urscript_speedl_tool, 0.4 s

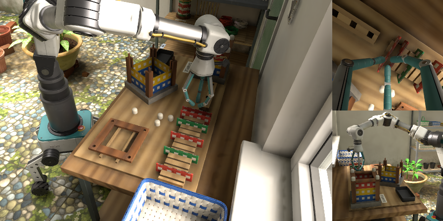R 145 615 739, 0 100 1, -30 1 -96, 13, tips 0 -13 199, 11 6 199, -11 6 199. Base. Camera 1481, 3 67 75, 100 -5 0

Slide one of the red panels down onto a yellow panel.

speedl(in_tool([0.000, 0.000, 0.009, -0.01, -0.02, 0.02]), a=5)
rq_move(236)
set_thumb([0.000, 0.000, 0.000])
set_index([0.000, 0.000, 0.000])
set_middle([0.000, 0.000, 0.000])
set_base([0.000, 0.000, 0.000])
